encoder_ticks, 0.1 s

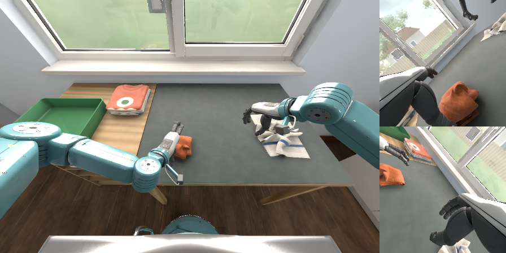R joints 46 59 -34 129 55 -78 31, 470 -239 913, 0 0 -100, 93 38 0, 46, tips 15 16 125, 21 77 125, 4 78 125. L joints 77 33 -111 130 -10 -85 100, 445 54 820, 40 -11 -91, -88 23 -42, 96, tips 16 36 106, 21 -130 107, 4 -131 108. Torso joints 245. Base. Head 0 52. Camera 169 0 1292, 62 0 -78, 0 -100 0
2573,2721,1666,3520,2674,1159,2400,46,15,16,125,21,77,125,4,78,125,2919,2418,783,3525,1935,1080,3185,96,16,36,106,21,-130,107,4,-131,108,245,0,0,2048,2048,2635

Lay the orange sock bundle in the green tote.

2573,2721,1666,3519,2674,1159,2400,46,15,16,124,21,78,126,4,78,125,2929,2402,820,3504,2037,1083,3167,96,15,37,107,21,-130,107,4,-131,109,245,0,0,2048,2050,2635
